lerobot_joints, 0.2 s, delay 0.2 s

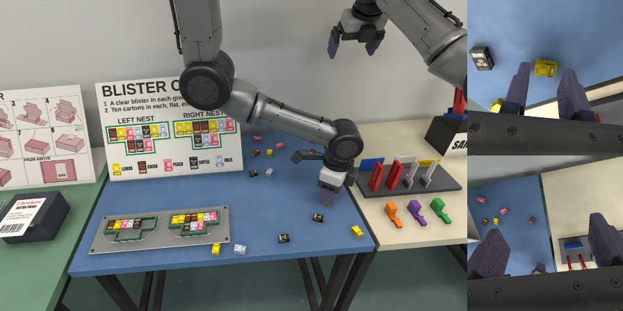R joints -24 3 -23 138 -15 -94 17, 269 -135 324, 37 0 -93, 0 -100 0, 94. L joints 6 6 -102 76 5 -69 -28, 22 -45 35, 0 0 -100, 79 -62 0, 35. Torso joints 671. Base. Camera -456 207 576, 78 0 -63, -6 -100 -6
{"right_j1.pos": -23.9, "right_j2.pos": 2.7, "right_j3.pos": -23.2, "right_j4.pos": 138.2, "right_j5.pos": -14.8, "right_j6.pos": -94.1, "right_j7.pos": 17.2, "right_grip.pos": 100, "left_j1.pos": 5.7, "left_j2.pos": 6.1, "left_j3.pos": -101.7, "left_j4.pos": 76.0, "left_j5.pos": 4.9, "left_j6.pos": -68.8, "left_j7.pos": -28.1, "left_grip.pos": 37, "t1.pos": 671.1, "forward.pos": 0.0, "left.pos": 0.0, "turn_left.pos": 0.0}

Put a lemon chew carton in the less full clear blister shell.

{"right_j1.pos": -23.9, "right_j2.pos": 2.7, "right_j3.pos": -23.2, "right_j4.pos": 138.2, "right_j5.pos": -14.8, "right_j6.pos": -94.1, "right_j7.pos": 17.2, "right_grip.pos": 100, "left_j1.pos": 5.5, "left_j2.pos": 5.3, "left_j3.pos": -101.8, "left_j4.pos": 73.1, "left_j5.pos": 4.9, "left_j6.pos": -66.6, "left_j7.pos": -28.6, "left_grip.pos": 37, "t1.pos": 671.1, "forward.pos": 0.0, "left.pos": 0.0, "turn_left.pos": 0.0}
